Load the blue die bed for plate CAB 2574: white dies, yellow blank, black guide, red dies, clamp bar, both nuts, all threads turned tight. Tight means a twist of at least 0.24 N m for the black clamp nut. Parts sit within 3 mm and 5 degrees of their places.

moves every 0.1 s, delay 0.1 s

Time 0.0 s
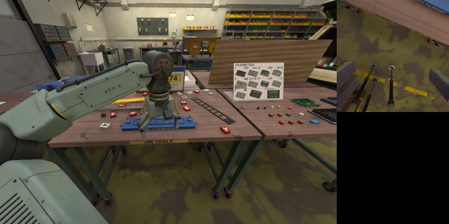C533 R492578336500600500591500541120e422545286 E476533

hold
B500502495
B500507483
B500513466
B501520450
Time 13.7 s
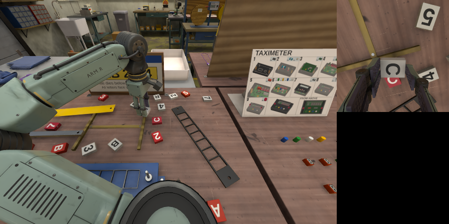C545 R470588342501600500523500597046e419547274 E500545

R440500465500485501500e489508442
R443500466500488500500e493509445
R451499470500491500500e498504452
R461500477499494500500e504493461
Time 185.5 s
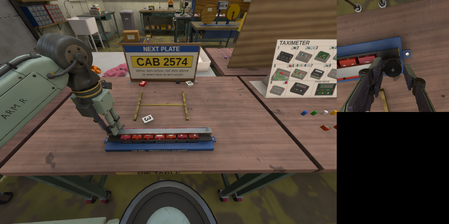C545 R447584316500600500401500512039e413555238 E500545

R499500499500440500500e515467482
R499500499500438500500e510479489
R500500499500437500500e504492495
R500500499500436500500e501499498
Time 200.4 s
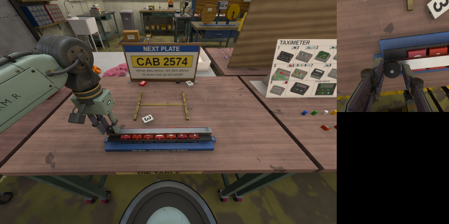C545 R447584315500600500600500492031e419543232 E500545

hold
hold
R501500500500500500493
R501500500500500500504
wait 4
R500500500500523500500
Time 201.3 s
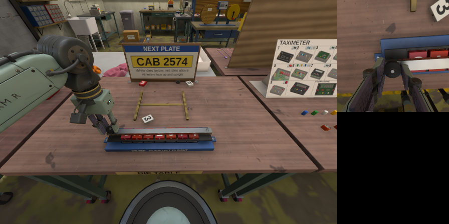C545 R447584315500600500600500494029e419543232 E500545

R500500500500545500500e489522510
R500500500500557500500e492516507
R500500500500558500500e499503501
R500500500500558500500e499503501
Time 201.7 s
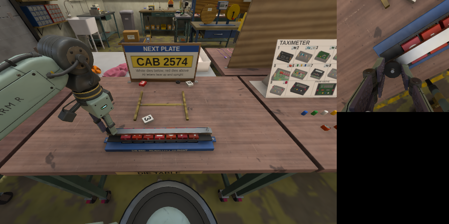C545 R447584315500600500579500439029e416549234 E500545

R500500501500557500500e498504502
R500500501500558500500e500500500
R500500501500558500500e502496499
R500500501499557500500e499502502
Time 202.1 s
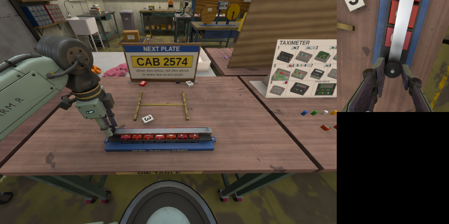C545 R446584315500600500511500401029e416549234 E500545

R500500501499558500500e499501502
R500500501499558499500e500499501
R500500501500557499500e500500500
R500500501500558500500e500500501
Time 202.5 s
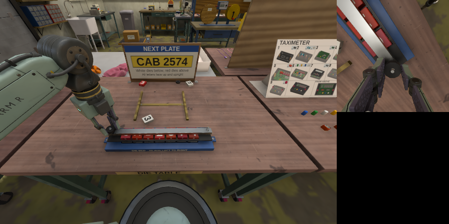C545 R446584315500600500436500423029e416549235 E500545

R501500501500558500500e499501501
R501500501500558500500e497506503
R501500501500555500500e494515508
R501500501500535500500
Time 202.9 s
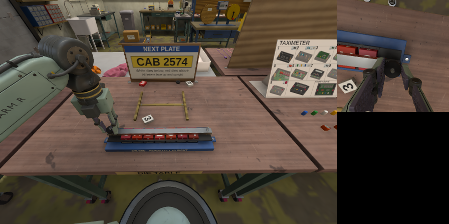C545 R447585316500600500400500494029e415550235 E500545

hold
hold
hold
R500500500500500500512
hold
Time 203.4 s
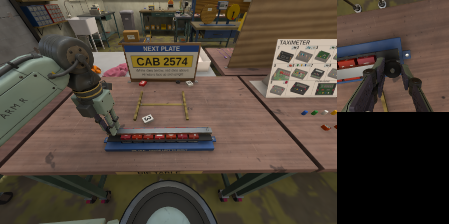C545 R447584316500600500401500515029e414554237 E500545

hold
hold
R500500500
hold
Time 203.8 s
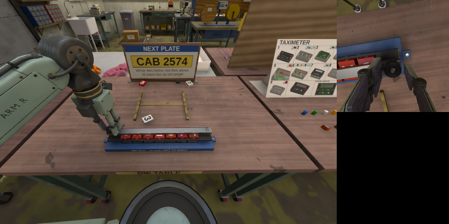C545 R447584316500600500401500515042e414554237 E500545

R500497500500500500507
R500491500
R501488502500498500500
R503489505500495500500
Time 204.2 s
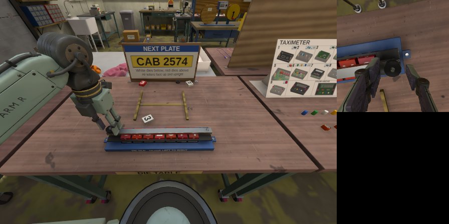C545 R447583316500600500401500515048e414553238 E500545

R508492513499488500500e505481511
R516496523498478500500e509471521
R524499535497466499500e508477540
R530500546496456499500e506488557
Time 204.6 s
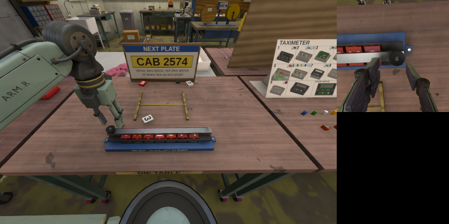C545 R450580321500600498400500498049e416546243 E500545

R534500553496450498500e508496566
R537500556496447498500e512496564
R539501557497445497500
R538500556498446496500e519496551
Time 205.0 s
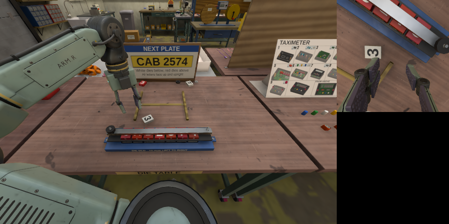C545 R463579341505600493423500436049e420542268 E500545

R538500557499445495500e518507550
R538500558500445495500e519508546
R536501557501446495500e520508542
R537500558502445495500e521511541
